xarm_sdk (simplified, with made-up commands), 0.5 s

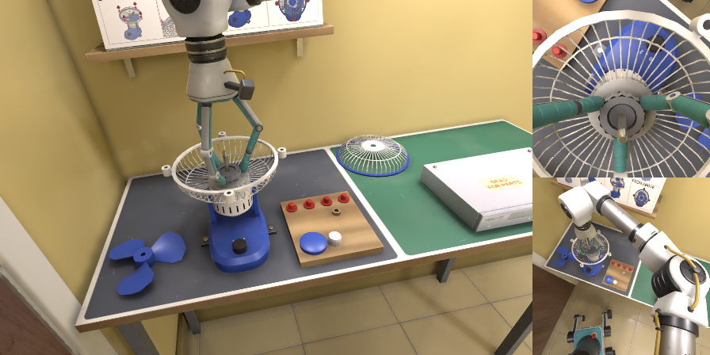R 621 -142 147, 0 1 -100, 36 93 0, 43, tips 0 -27 199, 24 15 199, -25 13 199. Base. Camera 182 63 454, 69 -45 -57, -59 -80 -8
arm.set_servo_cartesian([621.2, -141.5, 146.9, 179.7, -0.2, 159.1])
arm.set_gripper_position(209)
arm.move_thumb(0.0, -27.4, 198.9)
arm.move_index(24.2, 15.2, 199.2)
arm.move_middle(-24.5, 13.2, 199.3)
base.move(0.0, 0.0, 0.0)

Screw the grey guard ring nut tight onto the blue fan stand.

arm.set_servo_cartesian([620.0, -141.0, 146.9, 179.7, -0.3, 181.1])
arm.set_gripper_position(241)
arm.move_thumb(0.0, -31.6, 199.0)
arm.move_index(26.2, 16.8, 199.4)
arm.move_middle(-27.2, 14.2, 199.4)
base.move(0.0, 0.1, 0.0)
